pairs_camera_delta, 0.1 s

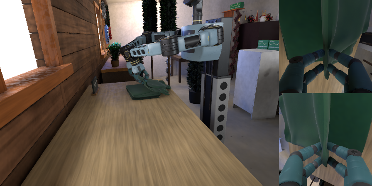R -22 -136 1397, 39 84 37, -89 45 -10, 2, tips 18 -11 129, 19 8 128, -19 10 128, -19 -11 129. L 30 -78 1208, 39 85 37, 88 -45 11, 3, tips 19 12 129, 19 -8 128, -19 -9 129, -19 10 128. Base. Camera 412, -6 -95 -31

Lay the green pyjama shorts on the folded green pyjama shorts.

R: position x=-9 y=+8 z=+0 rotation rx=+0.0 ry=+0.1 rz=+0.0 grip=-2 thumb thumb_x=+0 thumb_y=+17 thumb_z=-8 index index_x=+0 index_y=-24 index_z=-14 middle middle_x=+0 middle_y=-26 middle_z=-15 ring ring_x=+0 ring_y=+27 ring_z=-16 | L: position x=-9 y=+8 z=+0 rotation rx=+0.0 ry=+0.1 rz=+0.0 grip=-3 thumb thumb_x=-1 thumb_y=-18 thumb_z=-9 index index_x=+0 index_y=+24 index_z=-14 middle middle_x=+0 middle_y=+25 middle_z=-15 ring ring_x=+0 ring_y=-25 ring_z=-15 | base forward=+0 left=+0 turn_left=+0.0
